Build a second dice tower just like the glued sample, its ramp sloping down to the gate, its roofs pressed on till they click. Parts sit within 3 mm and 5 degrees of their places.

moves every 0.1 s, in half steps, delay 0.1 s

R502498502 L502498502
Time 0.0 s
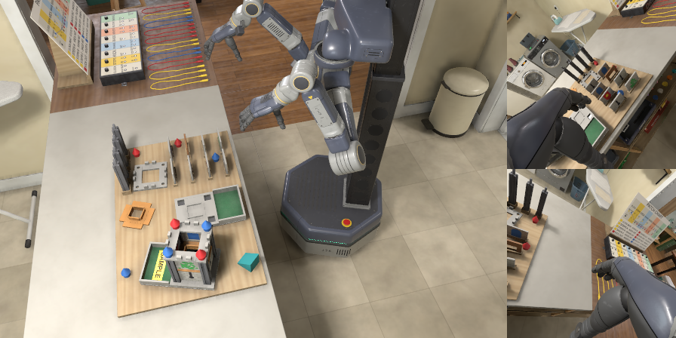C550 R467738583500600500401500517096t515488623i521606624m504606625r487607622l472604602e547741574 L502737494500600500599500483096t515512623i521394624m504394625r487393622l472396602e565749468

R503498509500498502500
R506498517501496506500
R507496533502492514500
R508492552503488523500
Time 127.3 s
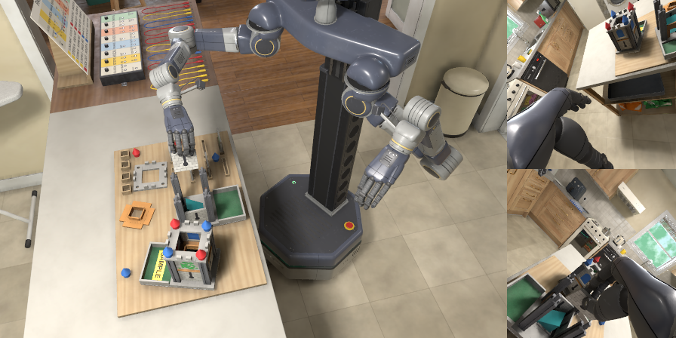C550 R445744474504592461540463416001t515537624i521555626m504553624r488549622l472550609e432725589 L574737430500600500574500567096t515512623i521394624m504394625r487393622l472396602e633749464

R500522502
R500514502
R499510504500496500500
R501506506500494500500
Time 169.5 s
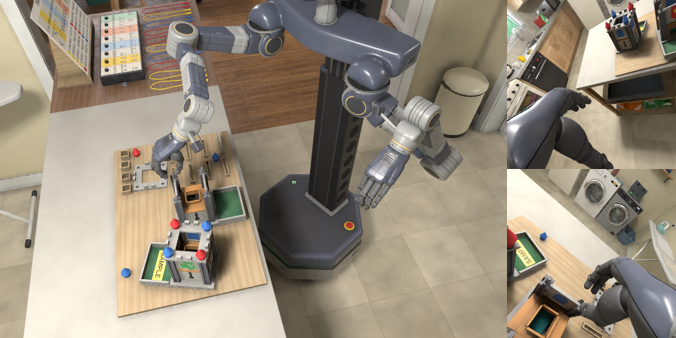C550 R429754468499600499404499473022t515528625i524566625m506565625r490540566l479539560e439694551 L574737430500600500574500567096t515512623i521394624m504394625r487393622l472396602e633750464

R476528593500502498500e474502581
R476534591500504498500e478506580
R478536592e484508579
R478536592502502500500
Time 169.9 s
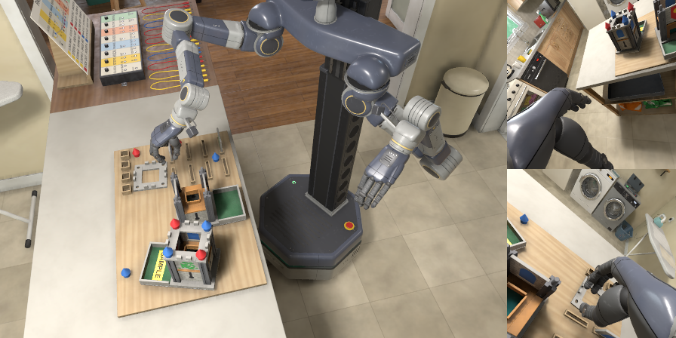C550 R424761488500600499403499475022t515528625i524566625m506565625r490540566l479539560e434695569 L574737430500600500574500567096t515512623i521394624m504394625r487393622l472396602e633750464

R478536592e489532583
R478536592500502500500e493540588
R476536591500504500500e501528587
R476536589e510516580
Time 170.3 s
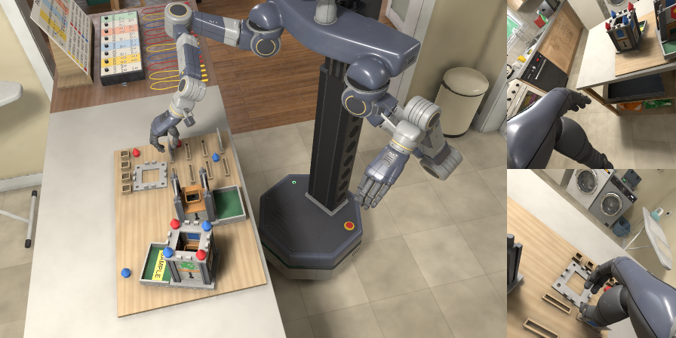C550 R419769508500600499403499477022t515528625i524566625m506565625r490540566l479539560e433701589 L574737430500600500574500567096t515512623i521394624m504394625r487393622l472396602e633749464

R482538582500502498500e515514573
R483536570e517512563
R488534555500502500500
R492530539
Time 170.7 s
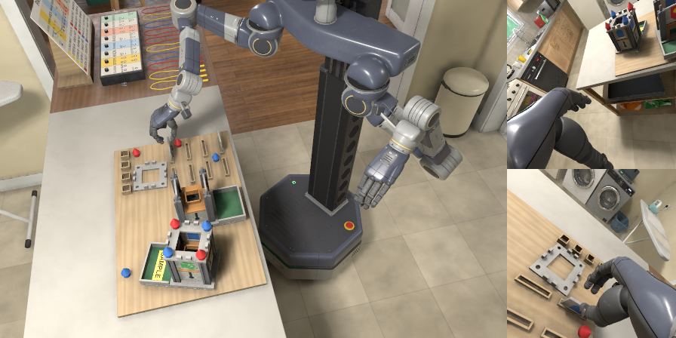C550 R416776521500600499402500478022t515528625i524566625m506565625r490540566l479539560e436704603 L574737430500600500574500567096t515512623i521394624m504394625r487393622l472396602e633750464

R495524521
R499518510
hold
hold
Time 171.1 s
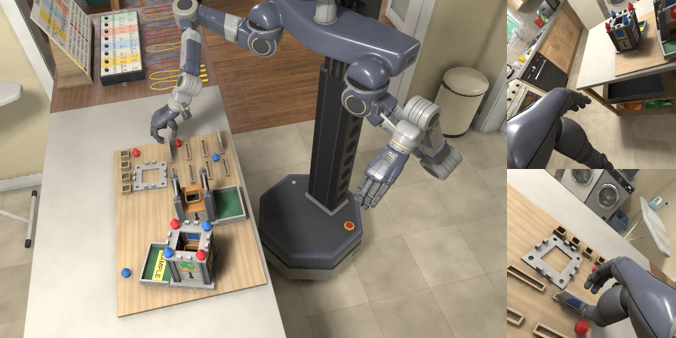C550 R415781524500600499402500478022t515528625i524566625m506565625r490540566l479539560e436707606 L574737430500600500574500567096t515512623i521394624m504394625r487393622l472396602e633750464

hold
R502508502
R502518502
R500526500
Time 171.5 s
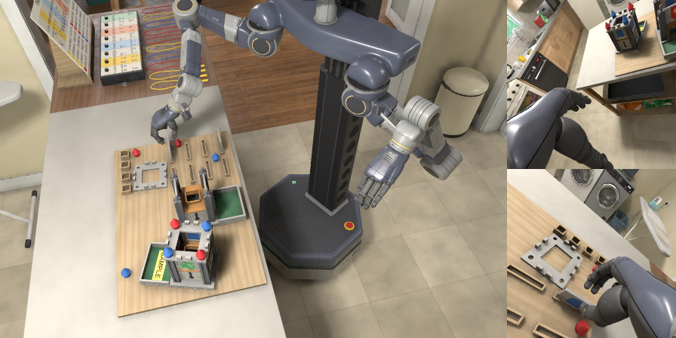C550 R415783524500600499402500479022t515528625i524566625m506565625r490540566l479539560e436708606 L574737430500600500574500567096t515512623i521394624m504394625r487393622l472396602e633750464

R500530500502500500500
R502524502e496508489
R502514502
hold
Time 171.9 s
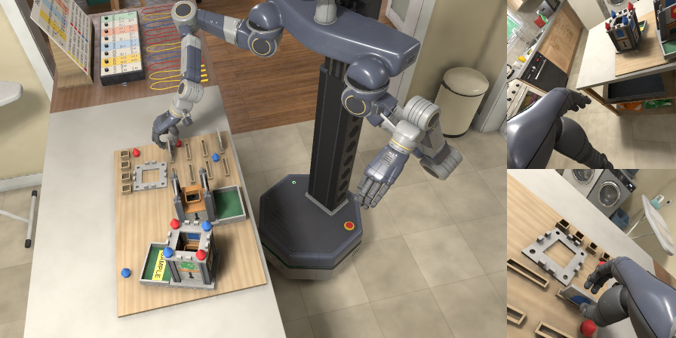C550 R415788524500600500402500479022t515528625i524566625m506565625r490540566l479539560e435711604 L574737430500600500574500567096t515512623i521394624m504394625r487393622l472396602e633750464

R502502502
Rt500506500i500496500m500496500
Rt500507500i500495500m500495500
Rt500506500i500495500m500495500
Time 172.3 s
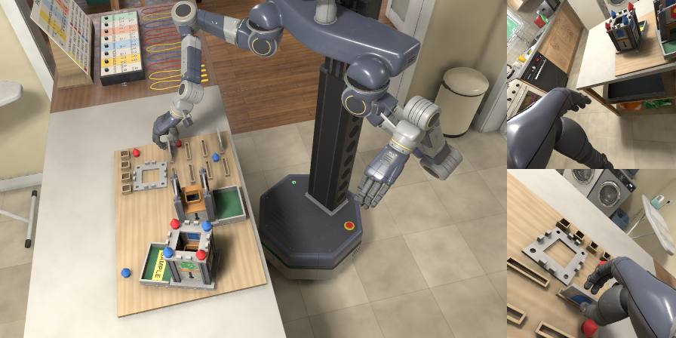C550 R415788524500600500402500479015t515532625i524562625m506562625r490540566l479539560e435711604 L574737430500600500574500567096t515512623i521394624m504394625r487393622l472396602e633750464

Rt500506500i500495500m500495500
Rt500505500i500495500m500495500
Rt500506500i500495500m500495500
Rt500506500i500495500m500494500
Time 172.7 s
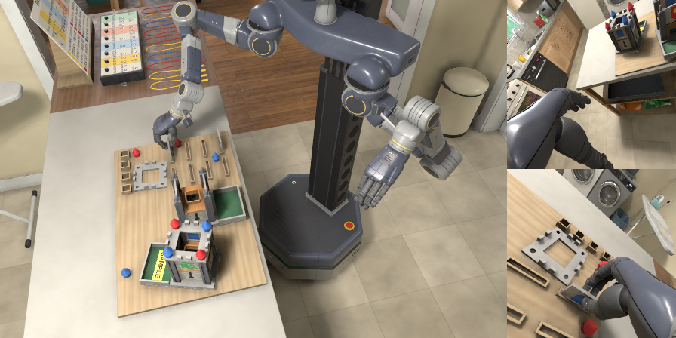C550 R415788524500600500402500479004t515538625i524557626m506557626r490540566l479539560e435711604 L574737430500600500574500567096t515512623i521394624m504394625r487393622l472396602e633750464

Rt500504499i500499500m500499499
Rt500508497i499498499m500497498r500500499l500501499
Rt501512495i498496498m499496497r500500497l500500497
Rl501500497
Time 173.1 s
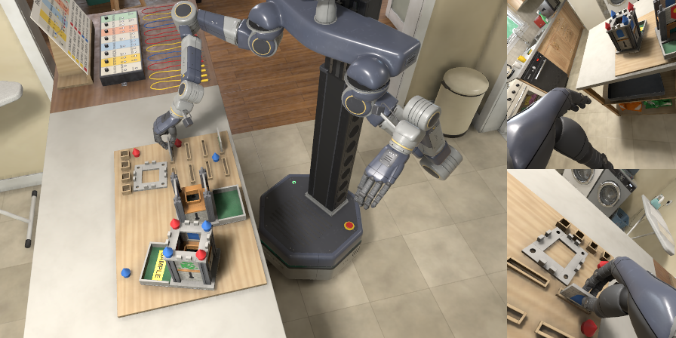C550 R415788524500600500402500479002t515539625i524556626m507556626r490540565l479539559e435711604 L574737430500600500574500567096t515512623i521394624m504394625r487393622l472396602e633750464

Rt501510497i499495498m499495498r500500497l501500497
Rr500500497l501501497
Rm500495498r500500497
hold
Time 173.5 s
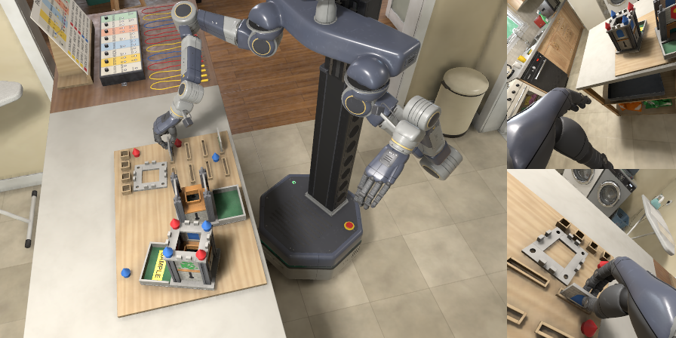C550 R415788524500600500402500479002t515539625i524556625m506556626r491540561l479540555e435711604 L574737430500600500574500567096t515512623i521394624m504394625r487393622l472396602e633750464

R500496500r500500497l500500498
R500486500
R502470500500498500500
R507452491500492502500r499501498l500501498
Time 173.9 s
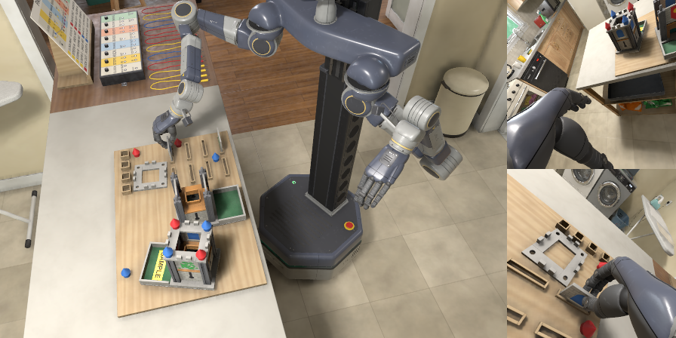C550 R415784523500600500403500477002t515539625i524556625m506556626r491540558l479540553e436709605 L574737430500600500574500567096t515512623i521394624m504394625r487393622l472396602e633750464

R512438475497484504500e503466494
R518438460497474506500e502462488
R526444449499468508500r500502499l500501499e498472484
R529450444497466508500e494504483
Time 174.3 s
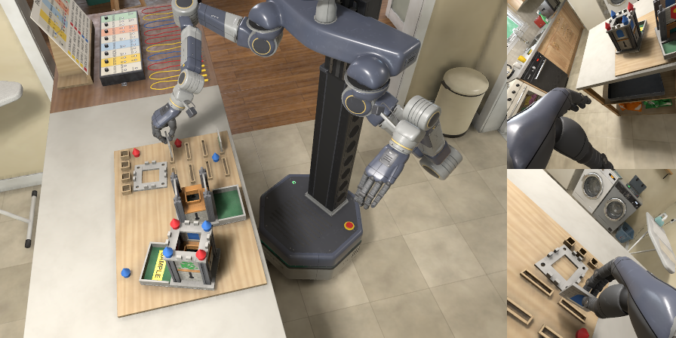C550 R419772515496600499408496461002t515539625i524556625m506556626r490541557l479541551e436702602 L574737430500600500574500567096t515512623i521394624m504394625r487393622l472396602e633750464

R527452443497464508500e493510491
R524458447495464507500
R524460447495464507500
R524458445495464507500
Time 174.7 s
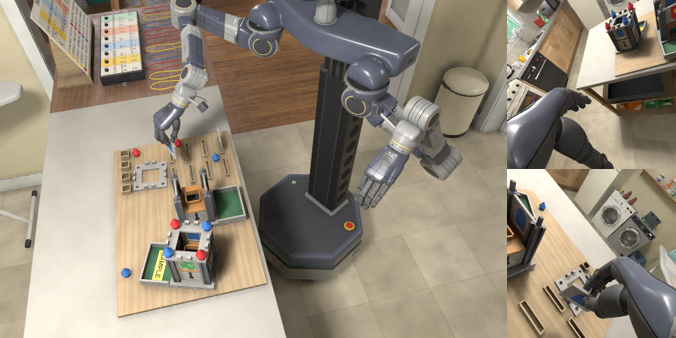C550 R424763503491599494423489438002t515539625i524556625m506556626r490542556l478542551e435703599 L574737430500600500574500567096t515512623i521394624m504394625r487393622l472396602e633750463

R526458445493464507500e492520485
R526460447493464507500e492522487
R524462447493466507500
R522460447493466507500
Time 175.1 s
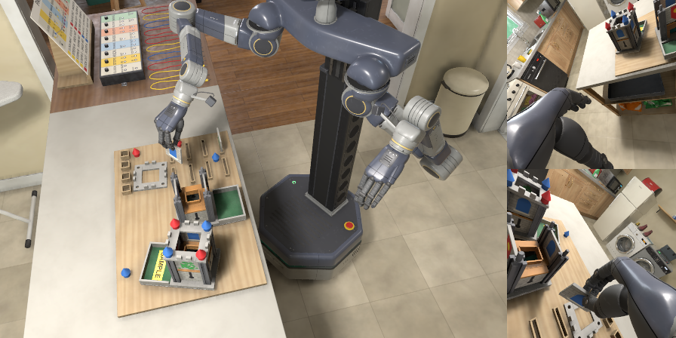C550 R429754490488598487443483420002t515539625i524556625m506556626r490542556l478542551e433705595 L574737430500600500574500567096t515512623i521394624m504394625r487393622l472396602e633750464

R526458447491464505500
R524460447491464503500
R524460447491464503500e496496475
R524460447491464505500
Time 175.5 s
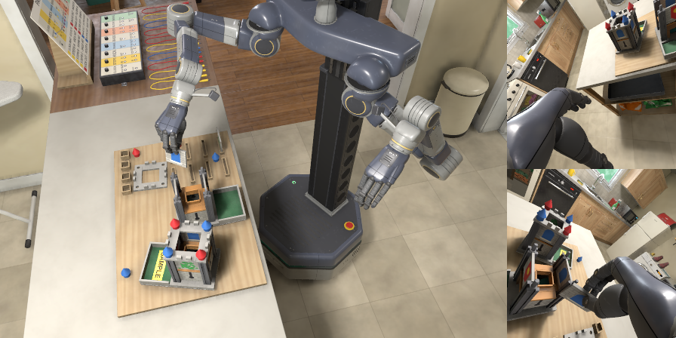C550 R435745477490597479468476408002t515539625i524556625m506556626r490542556l478542551e432704590 L574737430500600500574500567096t515512623i521394624m504394625r487393622l472396602e633750464

R524460447491464505500
R524462447490464502500
R522464447490464500500
R522470447492466501500
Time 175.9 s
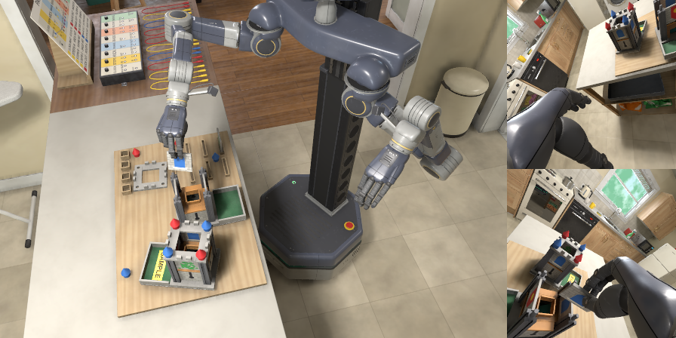C550 R440737464495595470494470405002t515539625i524556625m506556626r490542556l478542551e431708581 L574737430500600500574500567096t515512623i521394624m504394625r487393622l472396602e633750464

R522480449492466501500e497528451
R519496456492470501500
R516512464492474501500
R512530475494482501500
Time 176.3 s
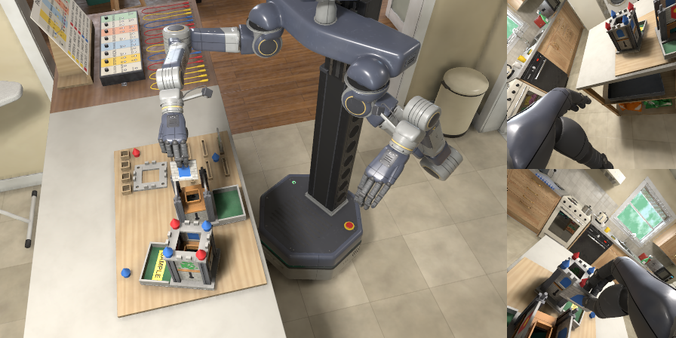C550 R444736453502593464516465408002t515539625i524556625m506556626r490542556l478542551e431715571 L574737430500600500574500567096t515512623i521394624m504394625r487393622l472396602e633750464

R506542485496488499500
R503536494
R502520500
R501508504
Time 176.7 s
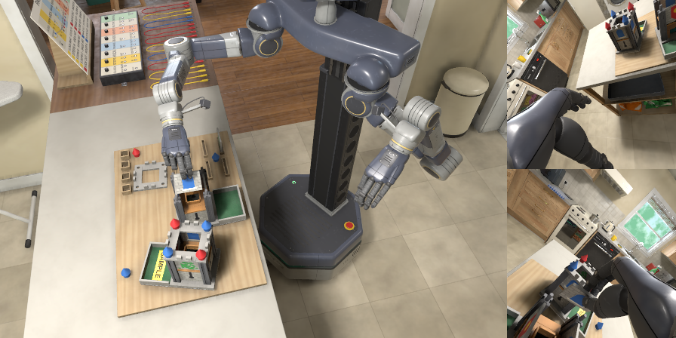C550 R446743451504593463521463409002t515539625i524556625m506556626r490542556l478542551e431722568 L574737430500600500574500567096t515512623i521394624m504394625r487393622l472396602e633750464

hold
hold
hold
R500504502498500502500
R502512502496498501500
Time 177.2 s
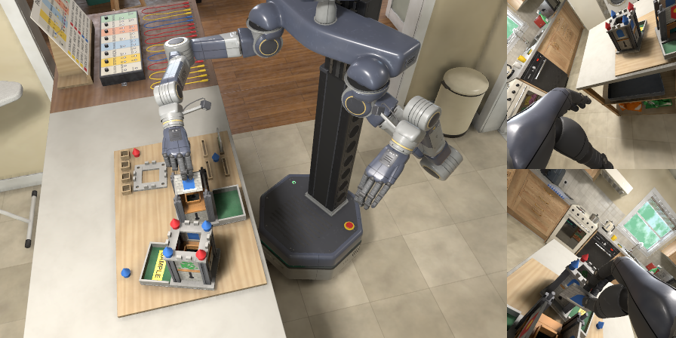C550 R445743451504593463521463409002t515539625i524556625m506556626r490542556l478542551e431723569 L574737430500600500574500567096t515512623i521394624m504394625r487393622l472396602e633750464

R501520504494498501500e501516508
R501522504
R501516504496500499500
R500510502498500500500
